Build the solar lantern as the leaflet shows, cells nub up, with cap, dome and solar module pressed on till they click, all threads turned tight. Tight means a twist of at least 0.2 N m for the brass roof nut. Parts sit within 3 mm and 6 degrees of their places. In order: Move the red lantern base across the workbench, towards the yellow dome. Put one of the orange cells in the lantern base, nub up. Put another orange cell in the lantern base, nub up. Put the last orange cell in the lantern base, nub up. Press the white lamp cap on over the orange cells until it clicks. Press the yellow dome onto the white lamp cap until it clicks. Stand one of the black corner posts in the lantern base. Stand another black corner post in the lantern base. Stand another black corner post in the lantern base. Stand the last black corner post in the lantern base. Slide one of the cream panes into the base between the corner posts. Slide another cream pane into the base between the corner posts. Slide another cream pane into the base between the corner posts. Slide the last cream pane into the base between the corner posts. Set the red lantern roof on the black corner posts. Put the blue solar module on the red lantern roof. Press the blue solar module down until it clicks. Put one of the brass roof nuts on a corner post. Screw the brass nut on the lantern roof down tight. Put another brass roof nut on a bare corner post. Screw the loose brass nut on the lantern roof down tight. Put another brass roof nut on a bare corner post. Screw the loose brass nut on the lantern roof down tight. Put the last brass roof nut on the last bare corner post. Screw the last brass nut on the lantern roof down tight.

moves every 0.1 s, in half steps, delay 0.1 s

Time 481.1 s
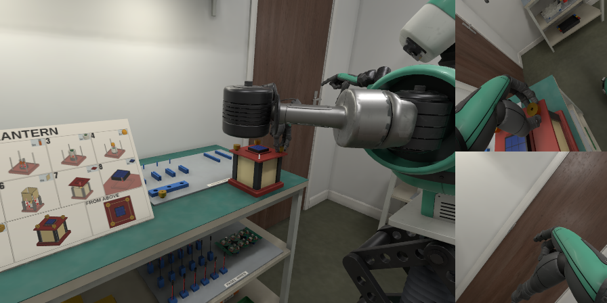C517 R618519558459576550452435559072t516488623i515606623m506544574r490540566l479539559e725511481 L550563473499600500427499432019t516471624i524437625m506437625r490460558l479460553e510516375

L500496500501614497500t499489497i498509498r500499499l500499498e527514591
L500496500499616498500
L500496500500616500500e545490603
L500496500499608498500m500508497r499499499
L500496500499570498500
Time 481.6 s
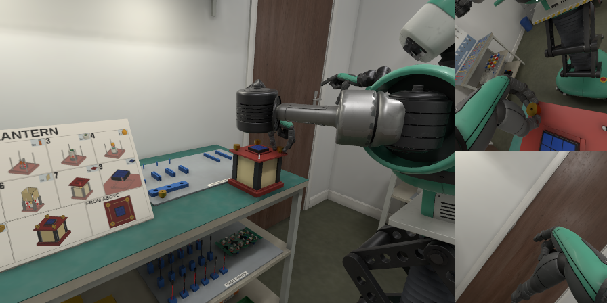C517 R618519558459576550452435559072t516488623i515606623m506544574r490540566l479539559e725511481 L550563473500600501406500535019t515470624i524437626m506437625r490458557l478459551e520519402

L500496500500528500500
hold
L499496498498502501500
hold
hold
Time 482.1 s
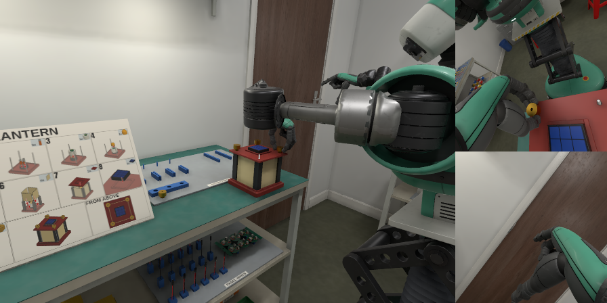C517 R618519558459576550452435559072t516488623i515606623m506544574r490540566l479539559e725511481 L550563473500600500412500547019t514471624i524437626m507437625r490458556l478459551e522519406

hold
L499496498500496500500t501490498i499507498m499506498r500499499
L497498499500486500500t500496499i500503499m500502499r500499500e493494488
L498498501500454500500t500501500i500499500m500499500r500501500
L498498501500420500500r500501500
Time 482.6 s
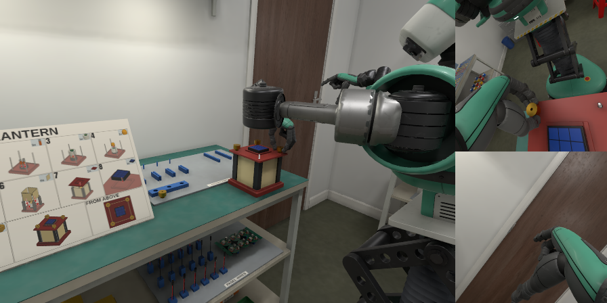C517 R618519558459576550452435559072t516488623i515606623m506544574r490540566l479539559e725511481 L550563473499600500406499534020t514471624i524436626m506436625r490458556l478459551e520518402

L497498499500402500500t501502500i499498500m500499500e458500413
L499498498500396500500t501503500i499498500m500498500
L499498498501396497500i500498500m500498500
L500500500501398497500m500498499e476484417
L500500500502398499500i500499499
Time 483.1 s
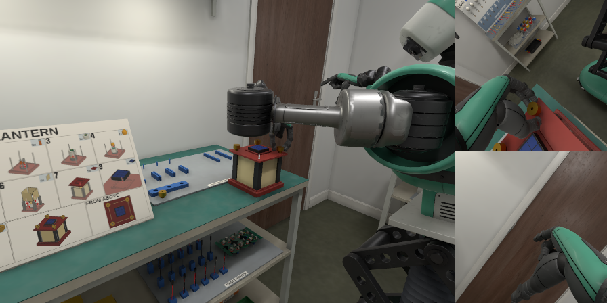C517 R618519558459576550452435559072t516488623i515606623m506544574r490540566l479539559e725511481 L549563473499600499416499447027t515474624i524432626m506433625r490458556l478459551e511516381

L502498499502398499500
L503498498502402499500
L503498498502406499500i500499500r500500501l500500501
L502500499500408500500r500501502l501502503
L502500499500408500500r500501506l500502505e503494517
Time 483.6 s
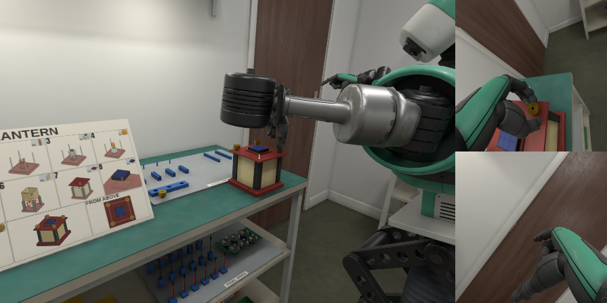C517 R618519558459576550452435559072t516488623i515606623m506544574r490540566l479539559e725511481 L549563472500600500487500401028t515475624i524431625m506432625r490459557l478459552e510510371

L503502501500404500500r500501504l500501503
L501500502498400501500r500500503l500500502
L501500502498398501500r500500502l500499503
L503500501498398501500l500500503e525484590
L502502499498398501500r500500502e535476593
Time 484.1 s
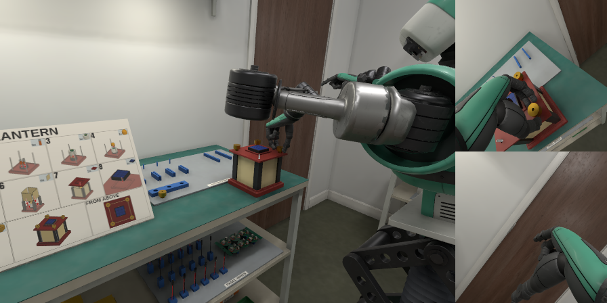C517 R618519558459576550452435559072t516488623i515606623m506544574r490540566l479539559e725511481 L550563473501600501570500428028t515475624i524431625m506432625r490460563l478460557e513508386

L500500500497398502500r500500502l501500501
L502498499497424502500r500500502l501500501
L502500499497464502500r500500502
hold
Lr500500501l500501501
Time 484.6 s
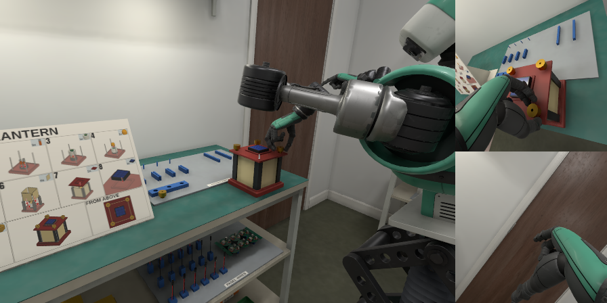C517 R618519558459576550452435559072t516488623i515606623m506544574r490540566l479539559e725511481 L550563473500600500596500473029t515475624i524431625m506432625r490460565l479460559e519507400

L501500497
hold
Lt500496500i500504500m500504500
hold
Lt500496500i500504500
Lt500501500i500504500m500504500
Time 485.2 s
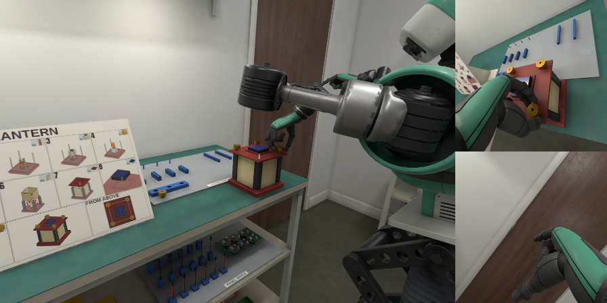C517 R618519558459576550452435559072t516488623i515606623m506544574r490540566l479539559e725511481 L550563473500600500596500473023t515473624i524435625m506435625r490460566l478461560e519507400

Li500504500m500504501
Li500505500m500504501
Lt501496500i500502500m500501500
Lt501486497i499506498m499505497r500500498l501499498
L502500499500508500500t502476493i498510496m499509495r500500497
L501500502500536500500t503473490i498513495m499511494l501500497e489488474
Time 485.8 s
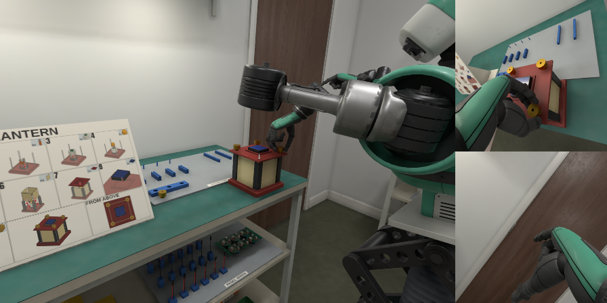C517 R618519558459576550452435559072t516488623i515606623m506544574r490540566l479539559e725511481 L550563473500600500596500472019t515472624i524438625m506439625r490460565l479461559e519507400

L500500500500562500500r500500497l500500498
L500498500502574499500t503474490i497514495m500512495r500500497l500500498
L500498500502576499500t502474491i497514495l500500498
L501498502502578499500r500500497l501499498
L501498502502568499500e483502440
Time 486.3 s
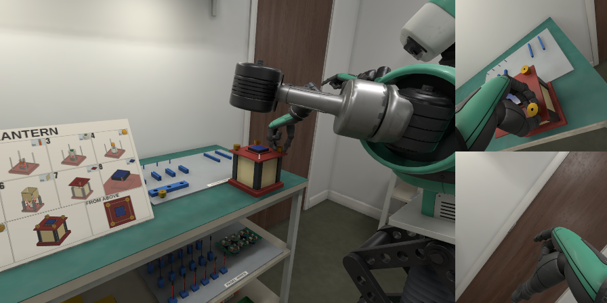C517 R618519558459576550452435559072t516488623i515606623m506544574r490540566l479539559e725511481 L550563473500600499571500429017t515471624i524438625m506439625r490460561l479460555e514507388

L500498500502540499500r500499497l500499498
hold
hold
Lr500499498l500499498
hold
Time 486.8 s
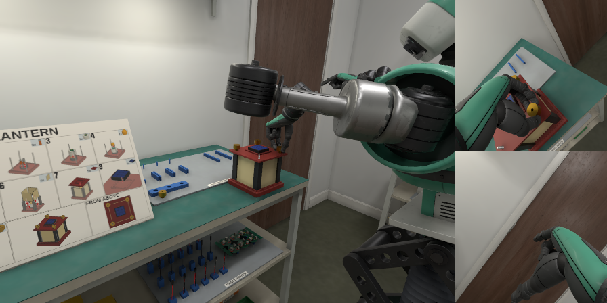C517 R618519558459576550452435559072t516488623i515606623m506544574r490540566l479539559e725511481 L550563473500600500545500411017t515471624i524439625m506439625r490459557l478459552e511507380

L501498502500508500500
L501498502500534500500r499498499
L501498502500560500500
L503498501502574499500
L503498501502576499500
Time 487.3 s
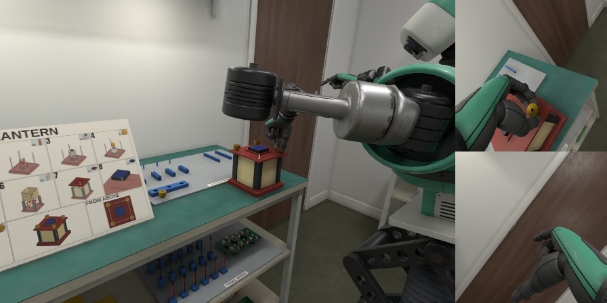C517 R618519558459576550452435559072t516488623i515606623m506544574r490540566l479539559e725511481 L550563473500600499510499400017t514471624i524439625m506439625r490457556l478458551e510509374

L503498501503578501500
L501496502503570501500
L501496502502542499500e499502498
L501496502502516499500
Lt503473490m500510496
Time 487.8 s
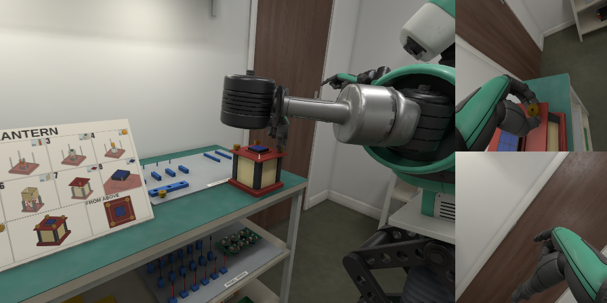C517 R618519558459576550452435559072t516488623i515606623m506544574r490540566l479539559e725511481 L550563473500600500464500407017t514471624i524439625m506440625r490457556l478458551e510511372

hold
hold
L503498501500530500500
L503498501501562502500
L503498501501576502500
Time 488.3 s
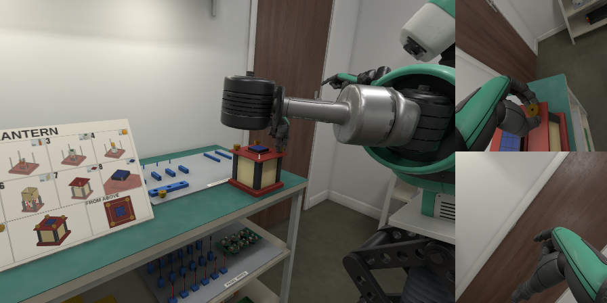C517 R618519558459576550452435559072t516488623i515606623m506544574r490540566l479539559e725511481 L550563473500600500451500413017t514471624i524439625m506439625r490457556l478458551e510512372

L503498501500576500500
L503498501500578500500
L504498500500574500500e512510556
L504496500500546500500
L503496501498518501500
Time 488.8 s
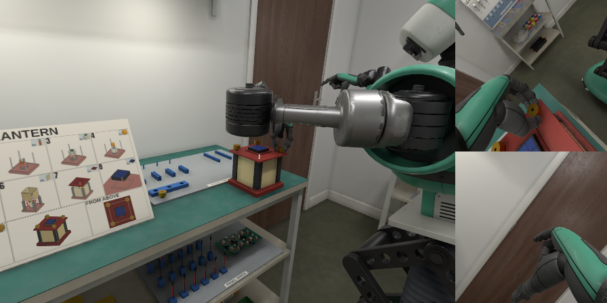C517 R618519558459576550452435560072t516488623i515606623m506544574r490540566l479539559e725511481 L550563473500600500407501463017t515471624i524439625m506440625r490457556l478458551e512517384

hold
hold
hold
L503498498500530500500
L503498498501558502500
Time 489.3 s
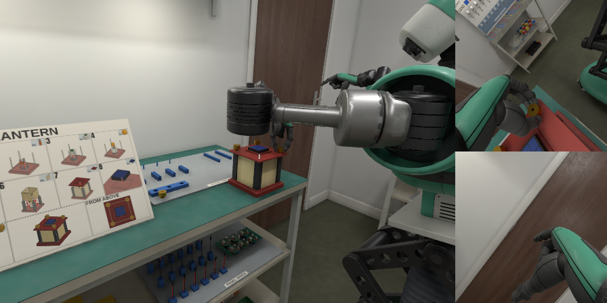C517 R618519558459576550452435559072t516488623i515606623m506544574r490540566l479539559e725511481 L550563473500600500404501472017t515471624i524439625m506440625r490457556l478458551e512518387

L503498498499572503500
L503498498498574501500e530496566
L503498498498574501500
L503498498499570503500
L503498498499546503500
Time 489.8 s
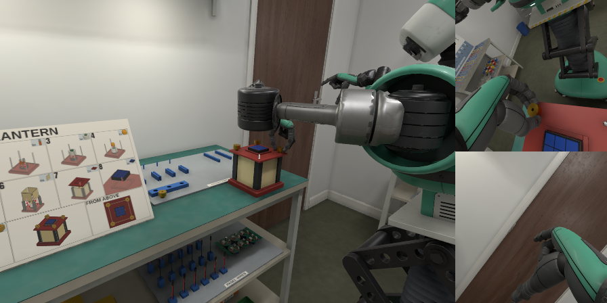C517 R618519558459576550452435559072t516488623i515606623m506544574r490540566l479539559e725511481 L550563473501600501404500529017t515471624i524439625m506440625r490457556l478458551e518518400

hold
hold
hold
hold
L501496497498496501500t500482494i498509497m500506497
L500496496498486501500t500496499i500502499m500502499
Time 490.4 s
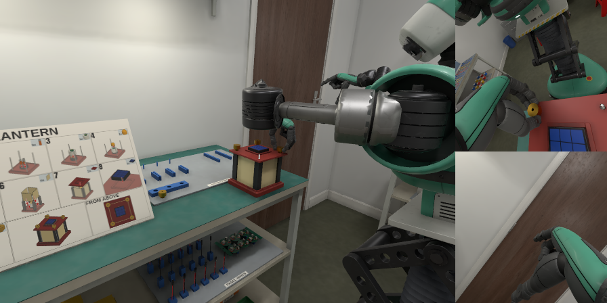C517 R618519558459576550452435559072t516488623i515606623m506544574r490540566l479539559e725511481 L550563473501600500409500541017t515471624i524439625m507440625r490457556l478458551e521518404

L498498497498450501500t500501500i500499500m500499500e474496457
L498498497499412503500t501501500i500498500m500499500
L498498497498392501500t501501500i500498500m500498500
L498498497500386500500t501502500i500498500m500498500e463490399
L498498497500386500500t501504500i500495500m500494499r500501502l500501501
